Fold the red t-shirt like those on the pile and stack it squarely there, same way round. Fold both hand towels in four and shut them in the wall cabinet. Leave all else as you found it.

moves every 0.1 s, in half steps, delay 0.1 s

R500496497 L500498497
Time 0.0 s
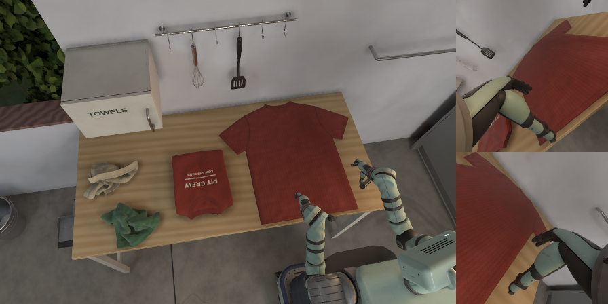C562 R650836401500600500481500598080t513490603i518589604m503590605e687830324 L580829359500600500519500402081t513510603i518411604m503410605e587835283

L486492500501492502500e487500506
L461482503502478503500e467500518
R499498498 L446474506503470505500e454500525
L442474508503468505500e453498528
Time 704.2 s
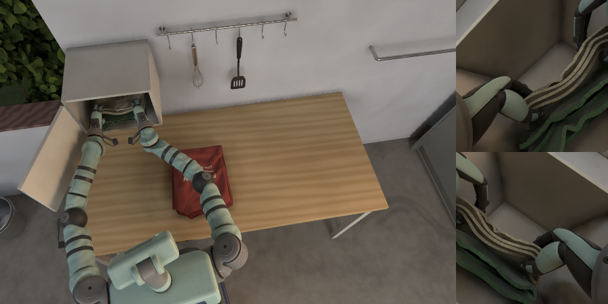C562 R396786460460550577492414551017t513524605i518554605m504554605e475791370 L361786454497551586508586449018t513476605i518445605m504446605e356790332

R503490498t500494500i500506500m500505500 L503490498t500506500i499495500m500495500e508494504
R503490498t501498500i500503500m500502500 L502490496t500502500i499498500m500498500e506492505
R503490498t501496500i500505500m500505500 L500490497t501504500i499495500m500495500e509492506
R502492499t500498500i500502500m500503500 L500490497t500501500i500498500m500498500e510494508
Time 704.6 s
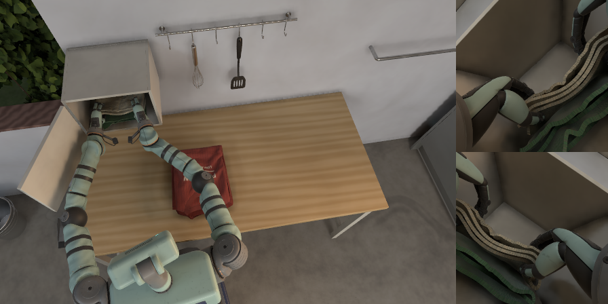C562 R396785461460550577492414551028t512519604i518559605m504559605e475790370 L361785455497552586508586449028t512481604i518441605m504441605e356789332

R502494499t500495500i500505500m500505500 L502492499t500505500i500495500m500495500e512496506
R503492498t500497500i500503500m500503500 L502492499t500502500i500498500m500498500e510496508
R503490498t500495500i500506500m500505500 L503490498t500506500i500494500m500494500e509494506
R503490498m500504500 L503490498e509492506
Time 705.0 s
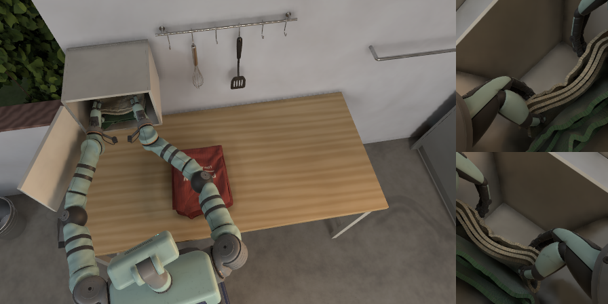C562 R395784461460550577491414551037t513514604i518564605m504564605e474789370 L361784456497552586508585449036t512485604i518437605m504437605e356787333

Le508494504
L501494494
hold
R503496498
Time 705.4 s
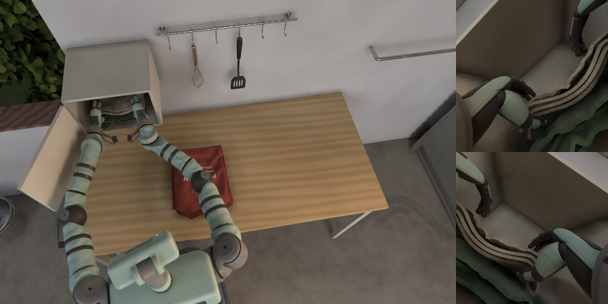C562 R395783461460550577491414551043t512512604i518568605m504567605e474789370 L361783456497552586508586449044t512489604i518433605m504433605e356786333

L502496496
hold
hold
hold
R504496495 L503494493
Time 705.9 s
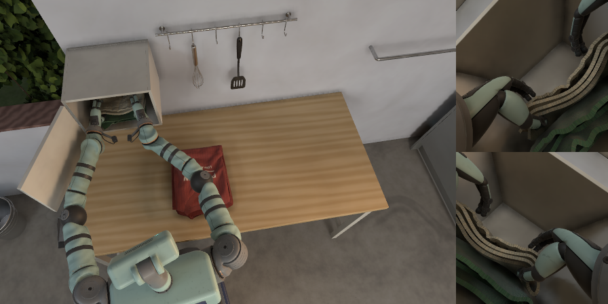C562 R395783461460550577492414551043t512511604i518568605m504568605e474789370 L361783456497552586508586449044t512489604i518433605m504432605e356786333

R505496494 L504494492
hold
hold
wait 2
B494501500
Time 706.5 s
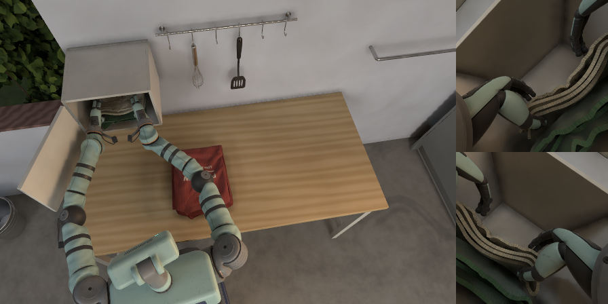C562 R396783461460550577492414551043t512511604i518568605m504568605e475789370 L361783455497552586508586449044t512489604i518433605m504432605e356786333

B481503500
B466505500
L504482478503500500500 B454506500
B447507500
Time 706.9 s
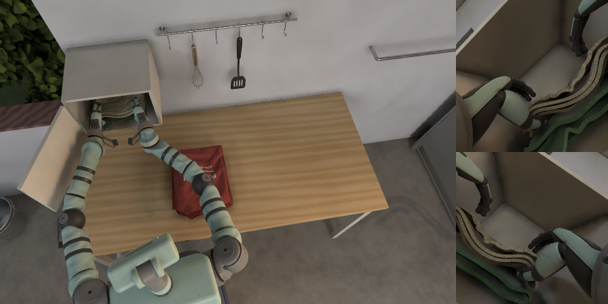C562 R397785456460550577491415552043t512511604i518568605m504568605e477789363 L362785450497552585509585448044t512489604i518433605m504432605e356786324

L503488483 B446507500
L500498497 B450507500
B460506500
B475504499
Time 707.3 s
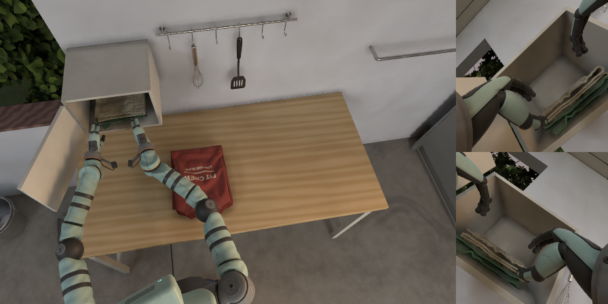C562 R402782426460549577492414550043t512511604i518568605m504568605e480789336 L367781420497551586508586450044t512489604i518433605m504432605e362787298

B490501500
hold
hold
hold
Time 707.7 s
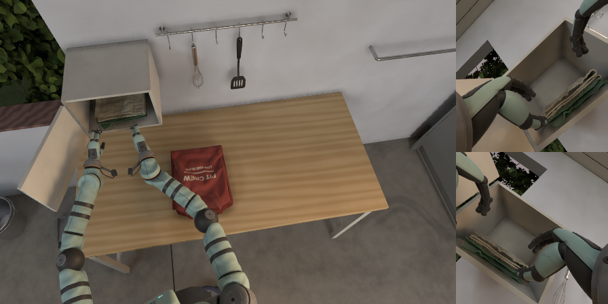C562 R402784424460550577491414551043t512511604i518568605m504568605e480789333 L367783418497552586508586449044t512489604i518433605m504432605e363787296

hold
hold
hold
L502498499
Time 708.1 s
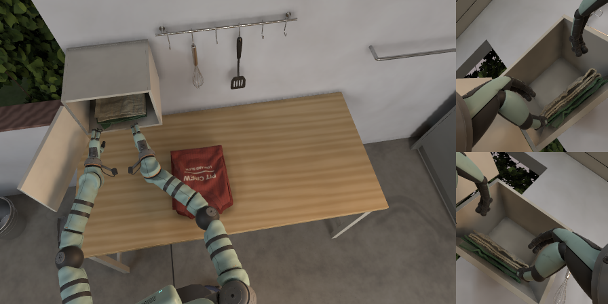C562 R402783423460549577492414551043t512511604i518568605m504568605e481789333 L368782418497551586508586449044t512489604i518433605m504432605e362787295

hold
hold
R511484488500498500500 L505492462503502500500
R520470476497498500500 L509488425507504500500
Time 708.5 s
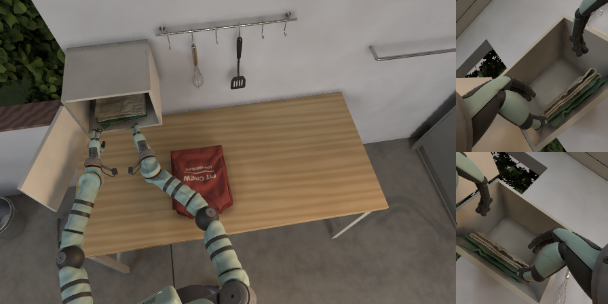C562 R402783424460550577491414551043t512511604i518568605m504568605e483789334 L368783418497551586508586449044t512489604i518433605m504432605e358787293

R519466472497496500500 L512488412508506501500
R519466475499496498500 L511490414508508501500
R521468478499496498500 L512492419508508501500
R522470480497496500500 L513492420508506501500e457528445
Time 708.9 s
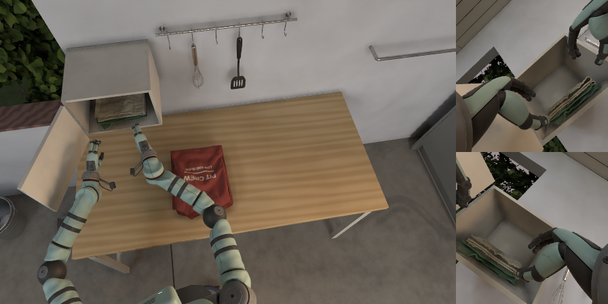C562 R406776419458551575489415552043t512511604i518568605m504568605e491789336 L370781400500546589506589454044t512489604i518433605m504432605e343792280

R521470481497496500500 L513490420508506501500
R520470479496496498500 L510490423509506499500
R520468476496496498500 L505492438507502485500
R521468478497496500500 L501494456505498472500
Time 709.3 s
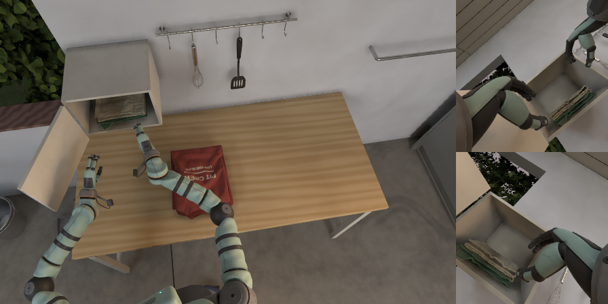C562 R410770415457554572487417554043t512511604i518568605m504568605e497788338 L371780383504541591505591459044t512489604i518432605m504432605e335797269

R522470480 L499494467504498468500
R521470481497496500500 L498496470504496468500
R520468479e523478506 L500496468504496468500
R520468476497496500500e523478506 L499496467504496468500
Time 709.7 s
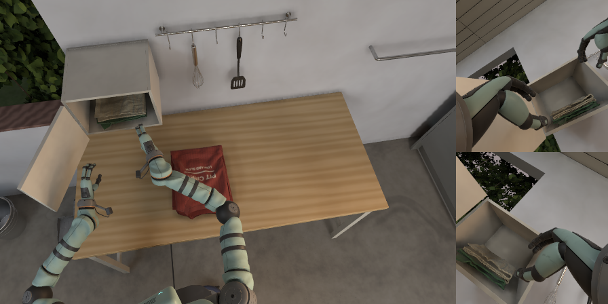C562 R414764410455555570485418555043t512511604i518568605m504568605e502785339 L371779376511536593528588462044t512489604i518432605m504432605e335803265

R521468478496496498500 L499496467504496468500
R521468478496496498500 L499496467504496468500e509534489
R525476480 L499496467503494466500
R529482482498496497500 L500496468503494466500
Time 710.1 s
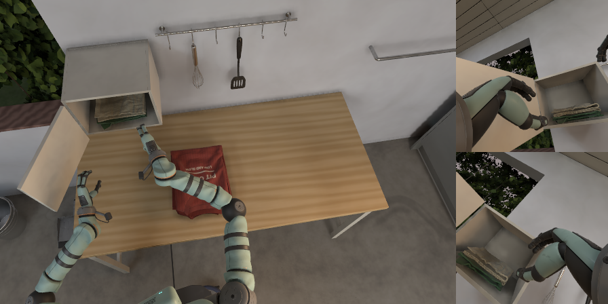C562 R417759406454557568483419556043t512511604i518568605m504568605e507782339 L370779370516531594548581465044t512489604i518432605m504432605e335808262

R530482484496496498500 L500496468504496468500
R531482481496496498500 L500496468504496468500
R531484481495496496500 L500496468504496468500
R531484481495496496500 L499496467504496468500
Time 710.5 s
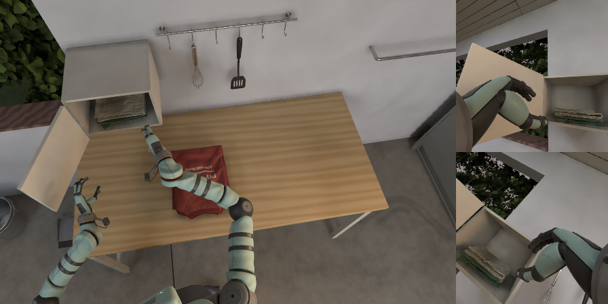C562 R424755402453560565479421558043t512511604i518568605m504568605e515779339 L370778362520523595570564469044t512489604i518432605m504432605e337815259

R531484481498496497500 L499496467503494469500
R529484482498496497500 L500496468503494469500
R530484484496496498500 L500496468504496468500
R532484483496496498500 L500498468504496468500
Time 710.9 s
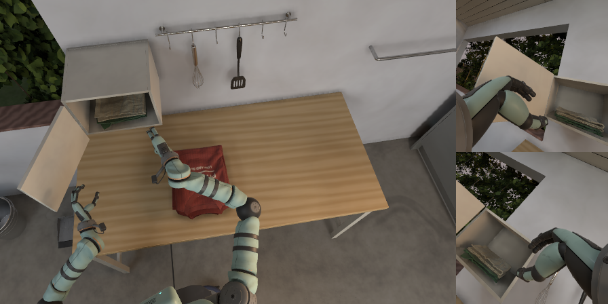C562 R430753399453562562476423559043t512511604i518568605m504568605e520778339 L369778356522517596583548473044t512489604i518432605m504432605e338818257

R531484481495496496500 L499496467503496466500
R529484482495496496500 L500496468503496466500e519526499
R529484482498496497500 L500496468504494468500
R529484482498496497500 L499496467504494468500
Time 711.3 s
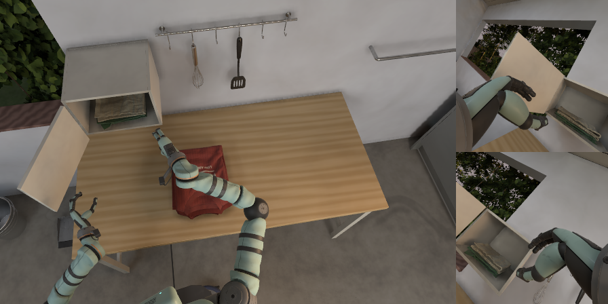C562 R437750395452566558472426561043t512511604i518568605m504568605e528774337 L369778349522507597595523477044t512489604i518432605m504432605e342824256

R529484482495496496500 L500496468503496469500
R528484481496496498500 L499496471504496471500
R518488487e517484493 L501498480502498482500
R507494495499498498500e509490496
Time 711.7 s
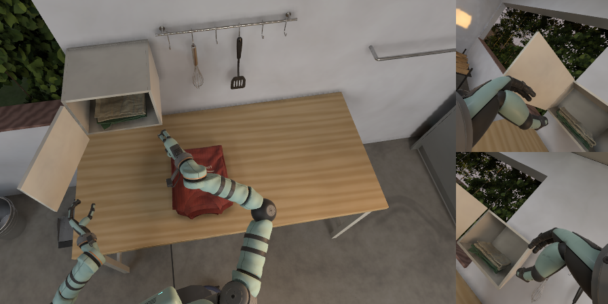C562 R443747391452568556469428562043t512511604i518568605m504568605e534771335 L368777342520500598598501480044t512489604i518432605m504432605e344827255

hold
R499498498500500500500
hold
L500496497
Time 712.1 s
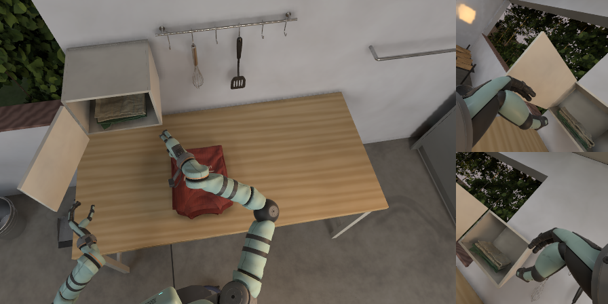C562 R443747391452568555468428562043t512511604i518568605m504568605e534770335 L368777342520500598598500480044t512489604i518432605m504432605e344827256

hold
hold
R499498498
L500498500
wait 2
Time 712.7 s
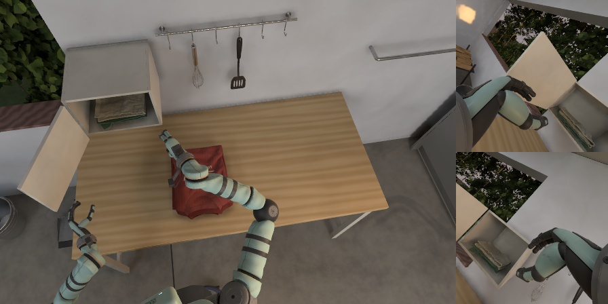C562 R443747391452568555468428562043t512511604i518568605m504568605e534770335 L368777342520500598598500480044t512489604i518432605m504432605e344827256

hold
R518516487498498497500t500498500i500501500m500501500 L475496474500508500500i500499500m500499500
R533532482497498495500t500497500i500502500m500502500 L452496453500516500500t500501500
R529526482498498497500 L459496455502514499500
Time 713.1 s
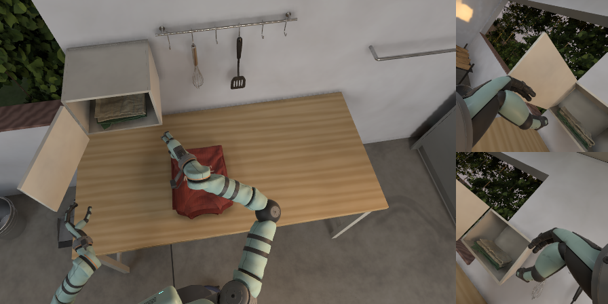C562 R445750390453570554467429562044t512511604i518568605m504568605e536771334 L364778339524501597597500476045t512489604i518432605m504432605e342827252

R519516485498498497500m500502500 L474496469502510499500i500499500e477490446
R514514493498498497500 L481496479500508500500e442436438
R514514495 L484496484501508502500e412366422
R515512494499498498500 L490496485501510502500e412290420
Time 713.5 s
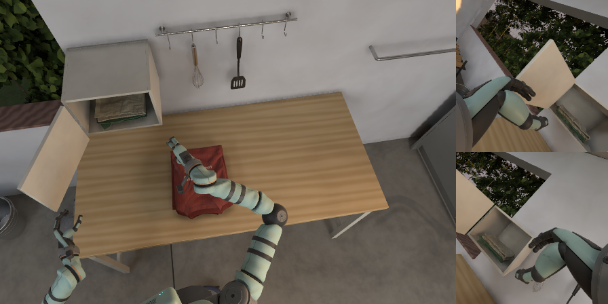C562 R450755388454572552464431563048t512509604i518570605m503570605e543773331 L358777333532499595595501468046t512490604i518431605m504432605e328812232

R518512490500498497500t500499500i500502500m500501500 L476498476499508498500t500501500i500499500m500499500e446260418
R522518487499498496500e510504493 L460498464499506498500e486316417
R527522486497498495500e524506486 L457496459500508500500e515372424
R527522486498498497500t500498500i500501500m500502500e527502483 L460494464500510500500t500501500m500499500e536348446
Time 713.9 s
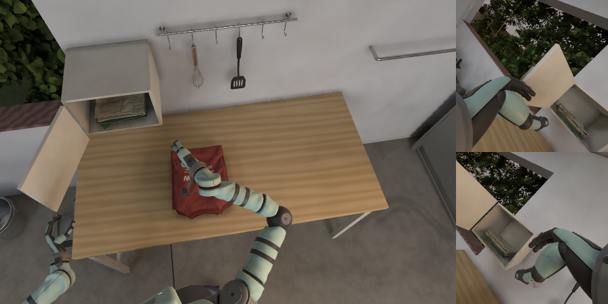C562 R454759386455573551461433563050t512508604i518571605m503571605e548774329 L351777326539499592592501461047t512490604i518431605m504431605e322771214

R525524487498498497500 L472498471499512498500e568294496
R525524490498498497500 L477498474499512498500e574330515
R526522492498498497500 L473494472500510500500
R527526486497498495500t500498500i500502500m500501500 L463494465500508500500t500501500i500499500m500499500
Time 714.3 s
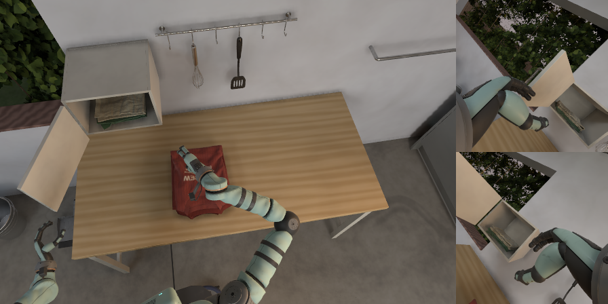C562 R460765383456575549459434563052t512507604i518572605m503572605e554775325 L345778320547500588588501453048t512491604i518430605m504430605e335739212

R532532480497496495500 L452494455500510500500
R537538477495496493500t500498500i500503500m500502500 L445494448502512499500t500501500m500499500
R540538477497496492500 L443496447502512499500i500499500
R542540480497496492500t500497500i500502500m500503500 L446498450499512498500t500501500i500499500m500499500
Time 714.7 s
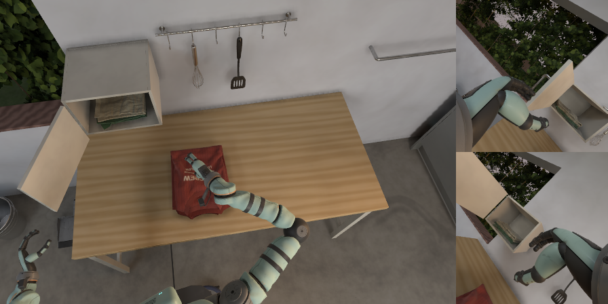C562 R467774379458578546454438563056t512505604i518574605m503574605e563775317 L334777310554499584584501446050t512492604i518430605m504429605e341733206

R542542483495496493500 L447498452499514498500
R541542481495496493500t500497500i500502500m500503500 L449498451500512500500t500502500i500499500m500499500
R540540480495496493500 L453498447500510500500i500499500m500499500
R541540479495496493500t500498500i500503500m500502500 L457498445500508500500m500499500
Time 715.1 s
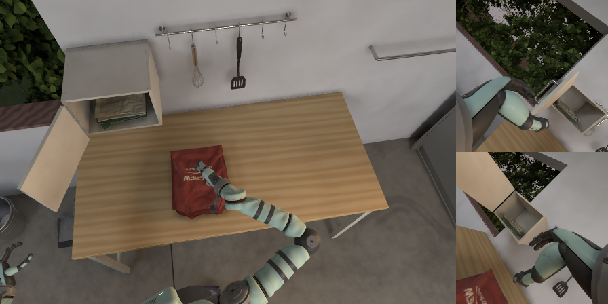C562 R475783376460581543450442564061t512502604i518576605m503576605e569773310 L323777301561500579579500439052t512493604i518429605m504429605e343732205

R541540479495496493500 L458498446500506500500i500499500m500499500
R540540480497498492500t500497500i499503500m500502500 L458498446500506500500t500501500i500499500m500499500
R541542481497498492500 L458496446500506500500i500499500
R540542480495496493500t500497500i500502500m500503500 L459496448501506502500t500501500i500499500m500499500
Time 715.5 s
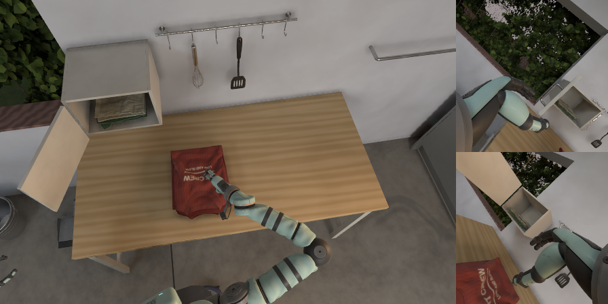C562 R484792371464584540445446564066t512500604i518579605m503578605e574768300 L314777289565500576576500435054t512494604i518428605m504428605e343731204

R541542479495496493500 L456498448501506502500i500499500m500499500
R533532482497496495500 L465498456500506500500
R518514490498498497500 L484498477
R505502497
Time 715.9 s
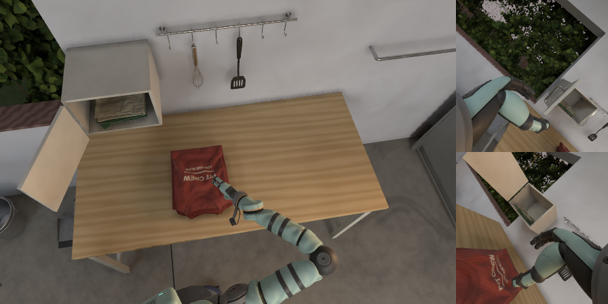C562 R491801367466587537441450564070t512498604i518580605m503581605e577759292 L305778279568500573573500432055t512494605i518427605m504427605e341734204

hold
hold
hold
hold
B507496493
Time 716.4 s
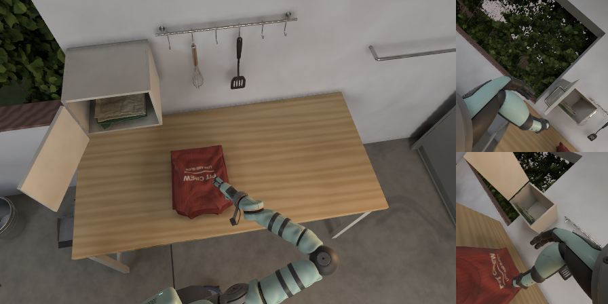C562 R492801368466587537441450564070t512498604i518580605m503581605e577760292 L305778279568500573573500432055t512494605i518427605m504427605e341734204

B520489482
B533482470
B541478463
B542478463
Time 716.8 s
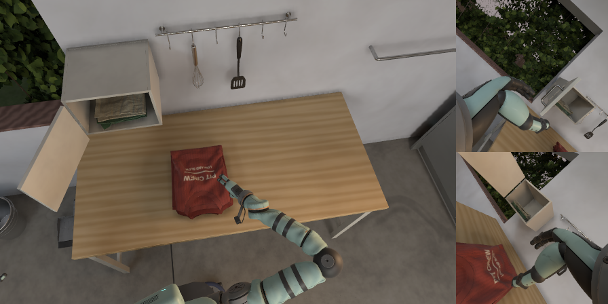C562 R500799372469586539445450566070t512498604i518580605m503581605e581760295 L309777292572499570570501428055t512494605i518427605m504427605e342734219

B536481469
B523487479
hold
hold
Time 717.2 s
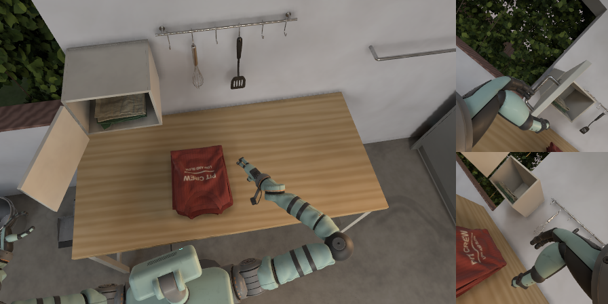C562 R518802390472587540452451572070t512498604i518580605m503581605e590758299 L321778330578501562562499422055t512494605i518427605m504427605e345733247

hold
hold
hold
hold
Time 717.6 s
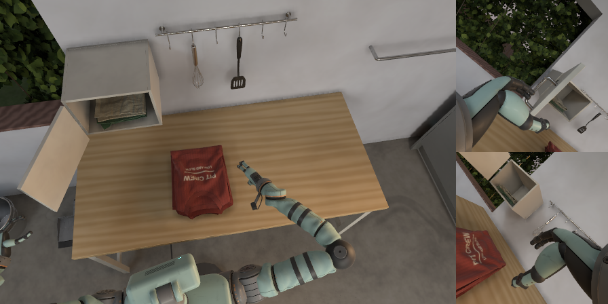C562 R517800384472587542451450571070t512498604i518580605m503581605e590759299 L319777324578500563563500422055t512494604i518427605m504427605e345734246

hold
hold
hold
hold
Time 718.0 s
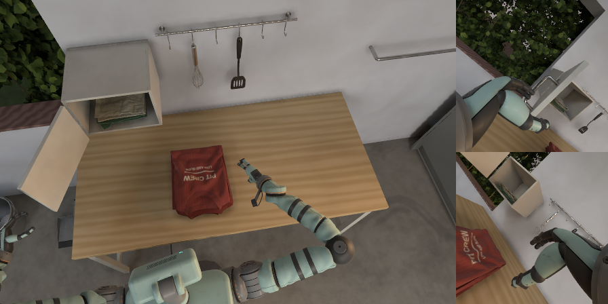C562 R517801387472587541451450572070t512498604i518580605m503581605e590759300 L320777327578500563563500422055t512494605i518427605m504427605e345734246

L481498533500512500500
L463498570500524500500
L455500582500526500500
L454498581500526500500
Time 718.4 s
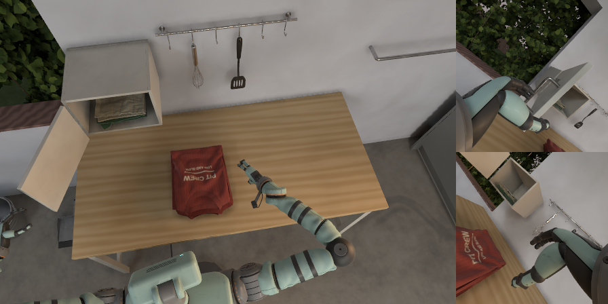C562 R517801386472587541451450572070t512498604i518580605m503581605e590760300 L317777333584500555555500416055t512494604i518427605m504427605e339741249

L453494576502526499500
L458494569502524499500
L483498549500518500500
L512498528499514498500
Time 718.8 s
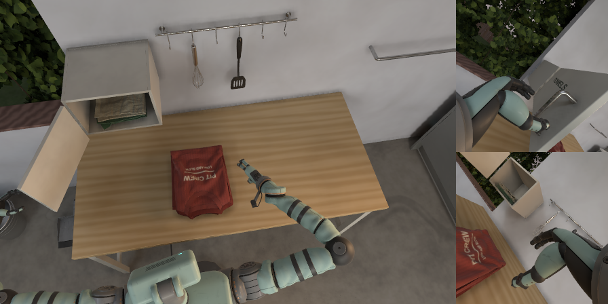C562 R517800386472587541451450572070t512498604i518580605m503581605e590759300 L306778350594500534534500406055t512494604i518427605m504427605e327774266

L525494514500514500500
L527494511500514500500i500501500m500501500
L526496509500514500500
L523498508500514500500m500500501
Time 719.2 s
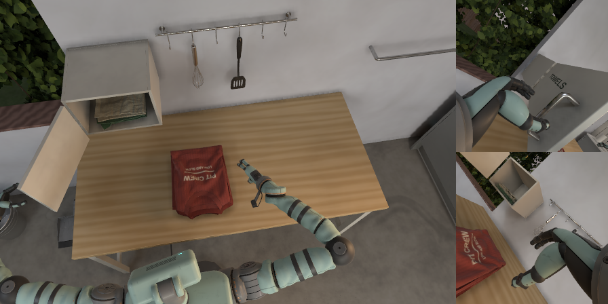C562 R517801387472587541451450572070t512498604i518580605m503581605e590759299 L311777354597500524524499403055t512494605i518427605m504427605e327777272

L520498508500510500500t501495500i500503500m500501500
L521498505t500498500i500501500
L522496500501504502500t501494500i500504500m500502500
L520496498501504502500t500499500i500501500m500502500
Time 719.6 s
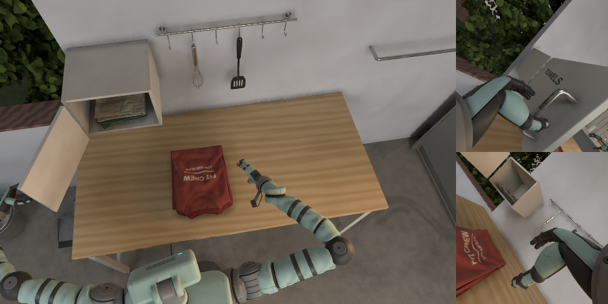C562 R517801387472587541451450572070t512498604i518580605m503581605e590759300 L315778356598500518518499402051t513492605i518429605m504428605e328777273

L520496501500504500500t500501500
L521496502t500501500m499500500
L519496503502502499500m500501500
L518496502500504500500
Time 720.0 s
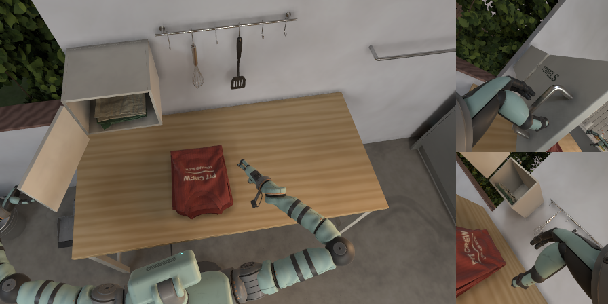C562 R517801387472587541451450572070t512498604i518580605m503581605e590759300 L319777356599500515515500401049t513491605i518430605m503429605e327776271

L512496499
L505496497
hold
hold
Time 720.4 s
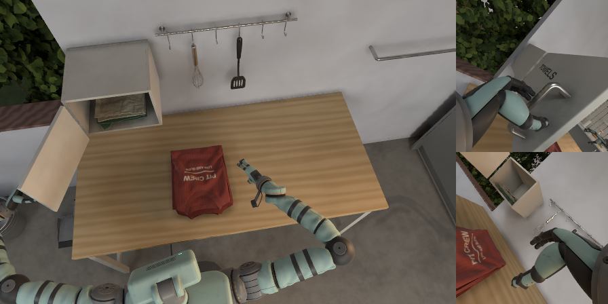C562 R517801387472587541451450572070t512498604i518580605m503581605e590759300 L321777356599500514514500401048t513491605i518430605m504430605e327776271

hold
hold
L503498500
hold
hold
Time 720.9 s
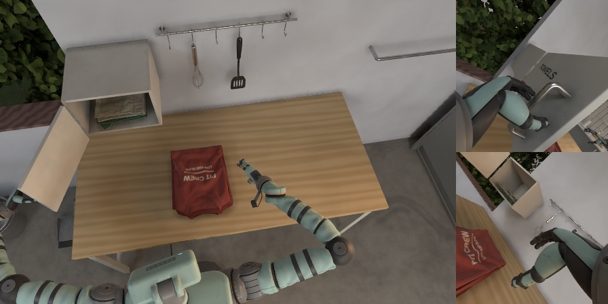C562 R517801387472587541451450572070t512498604i518580605m503581605e590759300 L321778357599500513513500401048t513491605i518430605m504430605e327776271

L503496498
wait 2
Lt500495500i500505500m500505500
Lt500491500i500506500m500503500
Lt500498500i500502500m500502500
Lt500495500i500503500m500502500
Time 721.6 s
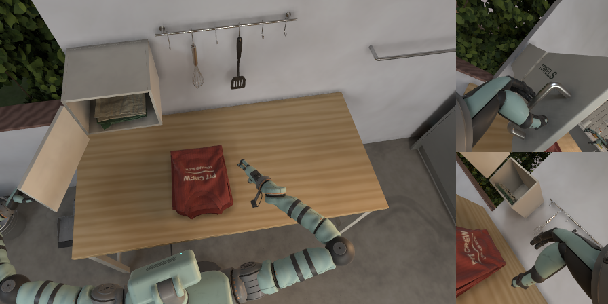C562 R517801387472587541451450572070t512498604i518580605m503581605e590759300 L321778357599500514514500401039t513486605i518435605m504433605e327776271

L503496498t501486498i500510499m500507499
Lt500496500i500505500m500505500
L503496498i500501500m500501500
Li500498500m500501500
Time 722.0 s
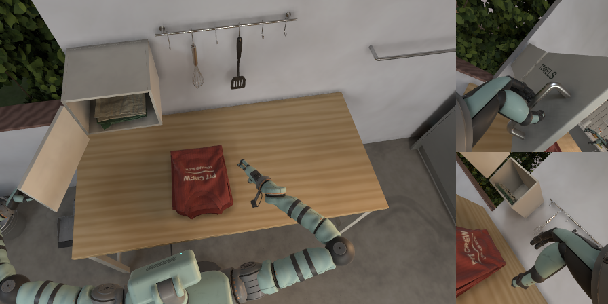C562 R517801387472587541451450572070t512498604i518580605m503581605e590759300 L322777357599500513513500401027t513479604i518441605m504438605e327776271

L503498498t500498500i500504500m500505500
Li500504500m500505500
Li500504500m500505500
Lt500496500m500501500
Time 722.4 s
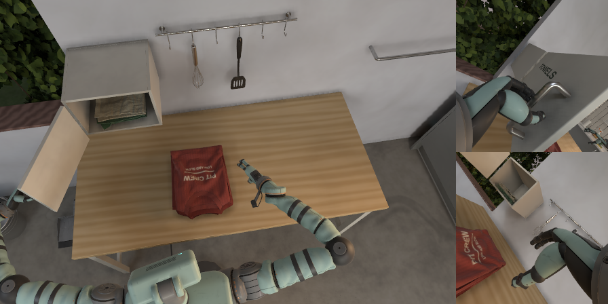C562 R517801387472587541451450572070t512498604i518580605m503581605e590759300 L322778357599500513513500401024t513479604i518443605m504442605e327776271

L503496498t501486496i499508498m500504499
Lt500497500i500502500m500501500
Lt500490497i500507498m500505499
Lt499503502i500501501m500503501
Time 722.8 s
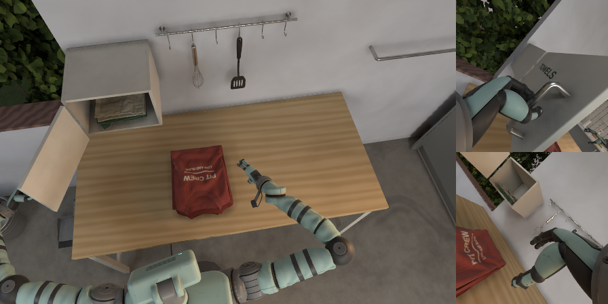C562 R517801387472587541451450572070t512498604i518580605m503581605e590759300 L322777357599500514514500401013t514471603i517447604m504444605e327776271

Lt500495498i500504499m500502499
Lt502484493i499511496m500506497
Lt500501500i500499500m500501500
Lt501493498i500504499m500504500
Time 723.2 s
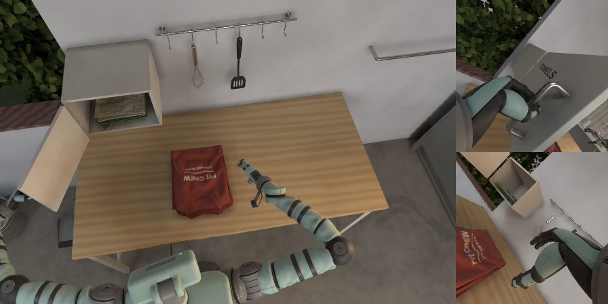C562 R517801387472587541451450572070t512498604i518580605m503581605e590759300 L322778357599500514514500401000t514463600i517454603m504450603e327776271

Lt501493498i500505499m500503500
Lt502482492i500513495m500507497
L517496493t499510503i500495502m500497501
L541496489t499512504i500494502
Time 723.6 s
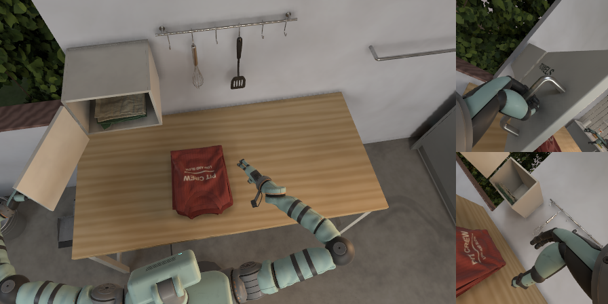C562 R517801387472587541451450572070t512498604i518580605m503581605e590759300 L323778356599500514514500401000t513460600i518454604m504454603e327775269

L557496484502496499500
L559494483503492500500
L559496486501488502500
L559496491500484500500
